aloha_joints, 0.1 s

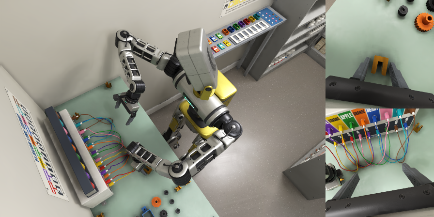R joints 116 58 -108 138 -108 77 -98, 396 -190 222, 50 0 -87, 0 -100 0, 110. L joints 86 7 -116 79 -89 89 0, 415 87 19, -13 41 -90, 95 31 0, 49. Torso joints 461. Base. Camera 561 346 1277, -31 -37 -88, -83 56 5
[1.499, 0.123, -2.020, 1.377, -1.549, 1.559, 0.005, 0.45, 2.022, 1.013, -1.888, 2.409, -1.883, 1.351, -1.706, 1.00, 0.461, 0.000, 0.000, 0.000]

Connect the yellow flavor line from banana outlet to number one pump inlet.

[1.494, 0.123, -2.024, 1.375, -1.555, 1.552, 0.006, 0.45, 2.022, 1.013, -1.888, 2.409, -1.883, 1.351, -1.706, 1.00, 0.461, 0.000, 0.000, 0.000]
